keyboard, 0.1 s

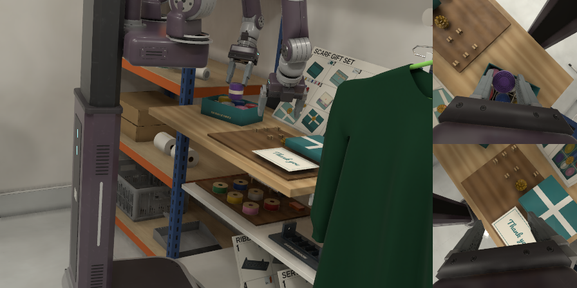R 220 420 1685, -4 87 49, 99 -1 10, 94. L 113 424 2069, -17 88 -45, -92 1 38, 49. Base. Camera 568, 3 30 95, 99 -10 0

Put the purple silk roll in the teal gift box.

L> a4 f1 w16 e4 x5
